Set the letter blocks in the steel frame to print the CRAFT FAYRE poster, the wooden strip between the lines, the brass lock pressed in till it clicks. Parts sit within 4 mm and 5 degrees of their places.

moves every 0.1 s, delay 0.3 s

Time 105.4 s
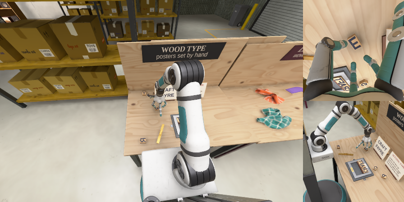C550 R516689396500600499593500538061t500461647i612464629m523531646r477531647l387463629e530554326

hold
hold
hold
hold
R502499499
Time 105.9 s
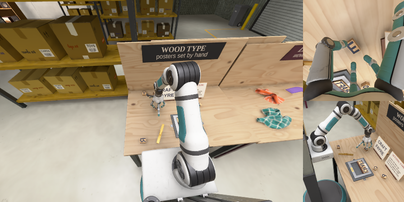C550 R514691397500600500594500535061t500461647i612464629m523531646r477531647l387463629e529556327

hold
R502499499
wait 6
R501502499
R501506499
R501511499
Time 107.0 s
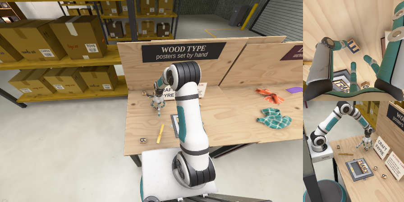C550 R514691397500600500594500535061t500461647i612464629m523531646r477531647l387463629e529556327

R500514500
R500515500
R501513499
R501507499
R501502499
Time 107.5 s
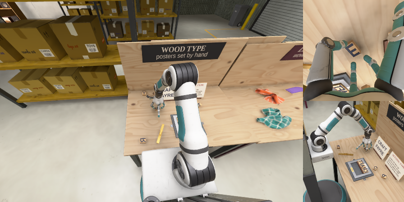C550 R514697397500600500594500535061t500461647i612464629m523531646r477531647l387463629e528558330

R501500499
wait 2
Rt500504500m498498500r502497500
Rt500508500m496495500r504494500
Rt500506500m494492500r506492500
Rt500506500m497495500r503496500
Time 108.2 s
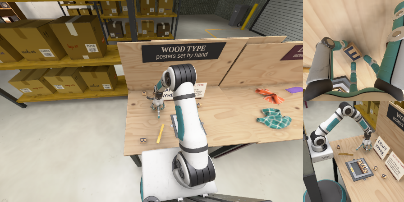C550 R514700397500600500594500535061t500461647i612464629m523531646r477531647l387463629e528560332

Rt500502499m500499500r501499500
Rt500506498i499500502m499499499r502498499l504501503
R501498499t500505498i497501503l505502505
R501494499i496501504r502497498l506502505
R501487499i494502505l506502505
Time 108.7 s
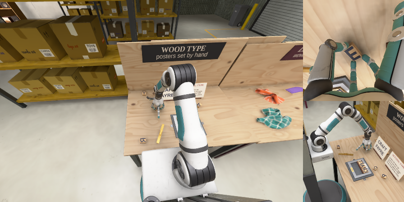C550 R514700397500600500594500535051t500467648i612464629m520527647r480527647l387463629e528560332

R502479498500499500500i494502505l504501503
R507475493500496500500i495502504l504501503
R513475486500491501500i495501504l504501503
R522480476500484501500
R532488466500476500500
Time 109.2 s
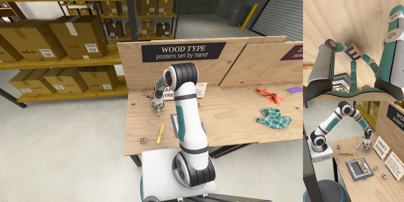C550 R514695397500600500594500535051t500468647i607465634m520528647r480527647l394466635e528557329

R539494458500471500500
R542498454500469500500i501500499
R544499453499468499500
R544499453499467499500
R544499453500467500500i499501500m498497498
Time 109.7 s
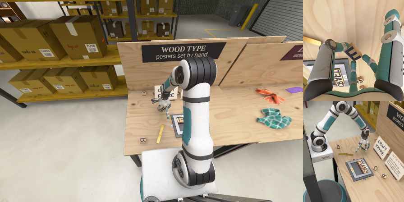C550 R528687383500600500576500565051t500468647i602466638m520528647r480527647l398467638e536546317

R543500453500467500500
R540501456499469499500
R536503461499473499500
R528504470500479499500
R517505482500487499500
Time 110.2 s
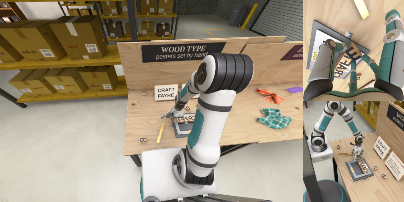C550 R551687357499600501525500597050t500468647i602467638m520527646r480527647l398467638e546537304

R509504491499493499500
R504503496
R501501499m498498499r502498499
hold
hold
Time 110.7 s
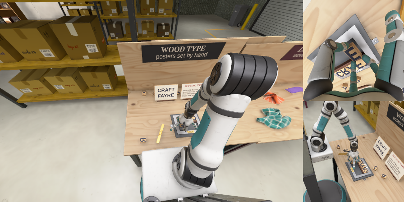C550 R563689344500600500491500600050t500468647i601467638m520527646r480527646l398467638e551536299

hold
hold
hold
R500500500
hold
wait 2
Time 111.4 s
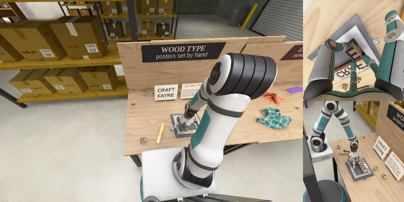C550 R563690344500600499491501600051t500468647i601467638m520528646r480527647l398467638e551536300

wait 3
R500502499
R500505499
R500510499
R500513499501500501500
R500513498
R499510498
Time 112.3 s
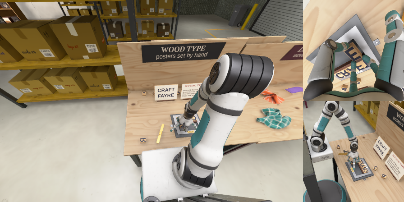C550 R563691344500600499491501600051t500468647i601467638m520528646r480528647l398467638e551537301

R498506499
R499503499
R500501499
R500500499
hold
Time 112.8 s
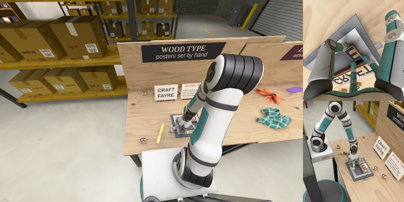C550 R562697343500600500491500600051t500468647i601467638m520528646r480528647l398467638e553540307

hold
R500499499t500502500m499499500r501498500
Rt500499500m500499500r500499500
Rm500501500r500501500
R500498499m501501500r500501500
R500495499t500499500r499501500
R500491499m501501500r499501500
R497485499500499500500t500498500i501499499l499500499
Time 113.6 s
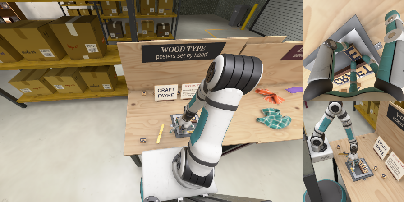C550 R562697343500600500491500600052t500467647i601467638m520528646r480528647l398467638e553540307

R491480499500496500500t500497500i506498496l494498496
R478481499500489500500i509497494m500499500l492497493
R464485499500482500500i509497494l492497493
R451491500500476500500i505498495l494498495
R443496499500471500500i502499498
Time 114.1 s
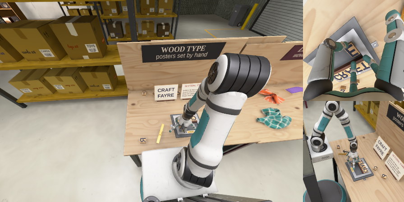C550 R560691343500600500489500599056t500465647i603467637m521530646r479529647l397466637e550536301

R438499498500469501500i503499497
R437499495500469501500i503499498
R439499489500468501500i503499497
R442500482500468501500
R444500475500468501500
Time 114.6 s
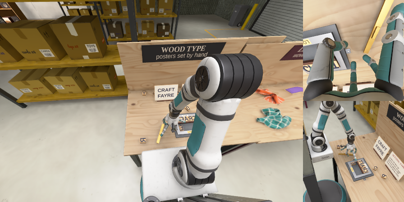C550 R534687343501600500446500584056t500464647i610464632m521529646r479529647l387463629e538534296

R446500469499468501500l500500499
R448500466499469502500
R451501467500471502500l499500499
R459504472500476501500l496499496
R469507478499481501500l496499496
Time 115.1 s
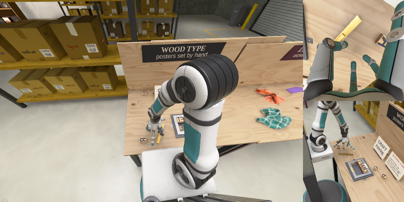C550 R502687333501600500408501539056t500464647i613463629m521529646r479529647l388463630e526534292

R481509487499488501500
R491509494499494501500
R498506498l498499498
R500502500500500501500
hold
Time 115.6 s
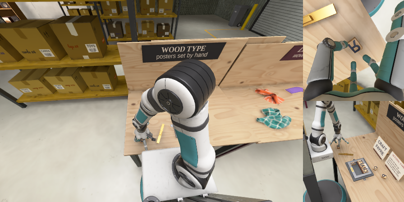C550 R482690320501600500400501499056t500464647i613463629m521529646r479529647l389464631e516536289

Rl497499497
hold
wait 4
R501502499t500497500m502503501r498502500
R501506499t500496500m503504501r497504500
R501511499m503504500
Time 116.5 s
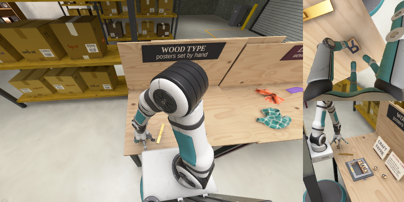C550 R481691319500600500400500498056t500464647i613463629m521529646r479529647l389464631e514537290

R501515499
R501516498
R501513499
R501507499
R501503500
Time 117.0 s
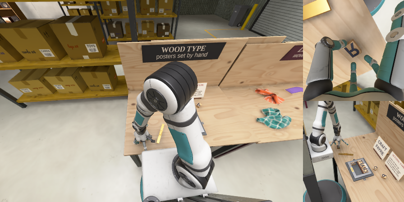C550 R481697319500600500400500498065t500460647i613463629m524533647r476533647l389464631e510539294

hold
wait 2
Rt500505500m498497500r503496500l498500498
Rt500506500m496495500r505494500
Rt500506500m494492500r506491500
Rt500506500m497496500r504495500
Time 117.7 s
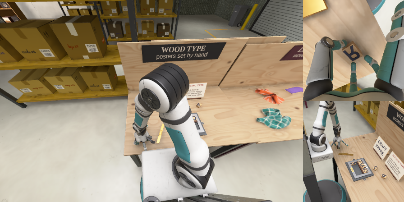C550 R481700319500600500400500498066t500460647i613463629m524533647r476533647l389464631e507542296

Rt500506500m497496500r503495500
Rt500504498i499500501m499499499r502497498l498499498
Rt500504498i496502504m498497499r503496498l500499500
Ri494502505l501500501
R501497499l502501502
R501494499i495501504l502501502
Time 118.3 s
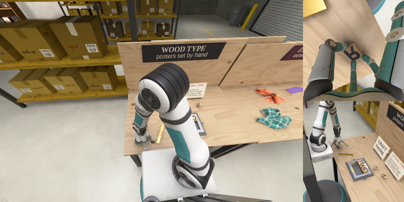C550 R481700319500600500400500498051t500466648i613463629m520528647r480527648l390464632e507542296

R502488500i495502504l502501502
R503480500
R507475503500503500500
R514475508500507500500
R525480515500513500500
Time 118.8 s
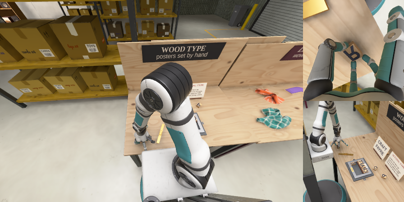C550 R482698319500600500400500498051t500466647i606466635m520527647r481527647l392465634e509540295

R538488522500519500500
R547494527500524500500
R552498530500527500500
R554500531500528499500
R555500530501528499500
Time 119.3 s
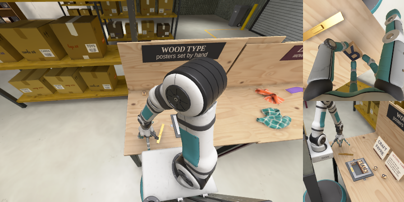C550 R492687325500600500401500517051t500466647i603467637m520527647r481527647l393465634e522534290

R557500525501528499500
R559499519500528499500
R561499512500528499500
R562500507501528499500
R563500503501528499500
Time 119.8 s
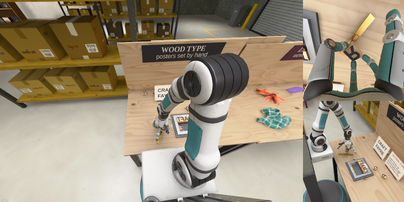C550 R521687341499600500422499563051t500466647i603467637m520527647r481527647l393465634e534534295

R563500502500528499500
R558501501500526499500i499500501r501496499l501500501
R551503500500522499500
R539505500500517498500
R525506500500511498500
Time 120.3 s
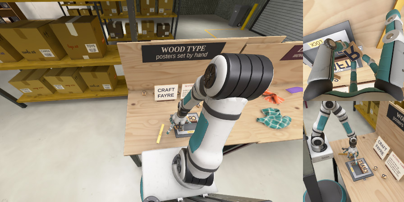C550 R553687345499600500464499593051t500466647i603467637m520527647r481527647l393465634e547534297

R513505500500505499500i501500499
R505503500
hold
Ri499500500
hold
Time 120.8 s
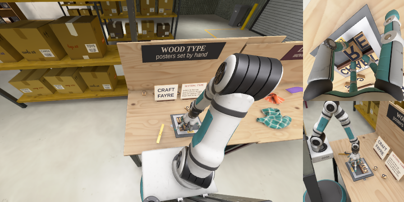C550 R571689345500600500491500600051t500466647i602467638m520527647r480527647l393465635e555537300

R500499499500501500500
hold
hold
hold
hold
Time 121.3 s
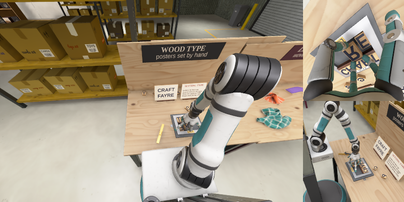C550 R571690345500600500491500600051t500466647i601467638m520527647r480527647l393465635e555537301

hold
R500502500
R500506500
R500510499
R500513499500499500500
R499513499
R499510499
R499506499
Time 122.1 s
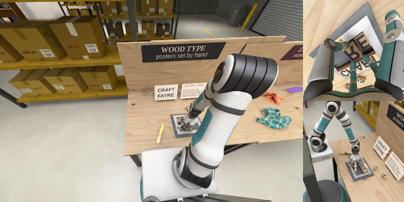C550 R571692345500600500491500600051t500466647i601467638m520527647r480527647l393465635e556538303

R499503499
R499501499
hold
Rm499497499r503497499
hold
